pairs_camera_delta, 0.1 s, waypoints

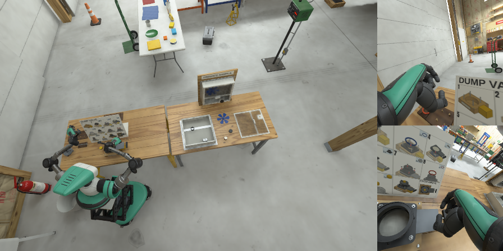R -746 183 1777, -10 39 91, 34 -85 40, 7, tips 18 31 105, 18 62 106, 6 43 73, -10 40 65, -21 39 59. L -1145 27 1734, -7 -28 96, 75 62 24, 13, tips 17 -27 106, 17 -67 108, 7 -44 74, -10 -40 66, -21 -39 60. Base. Camera 1757, -7 -45 -89

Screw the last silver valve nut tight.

R: position x=-34 y=-63 z=+23 rotation rx=+0.0 ry=-9.5 rz=-19.5 grip=-1 thumb thumb_x=+0 thumb_y=+1 thumb_z=+0 index index_x=+0 index_y=-2 index_z=+1 middle middle_x=+0 middle_y=+0 middle_z=+1 ring ring_x=+0 ring_y=+0 ring_z=+0 little little_x=+0 little_y=+0 little_z=+1 | L: position x=+0 y=+0 z=+1 rotation rx=-0.3 ry=+0.5 rz=+0.4 grip=+1 thumb thumb_x=+0 thumb_y=+0 thumb_z=+1 index index_x=-1 index_y=+0 index_z=+0 middle middle_x=+0 middle_y=+0 middle_z=+0 ring ring_x=+0 ring_y=+0 ring_z=+0 little little_x=+0 little_y=+0 little_z=+0 | base forward=+0 left=+0 turn_left=+0.0
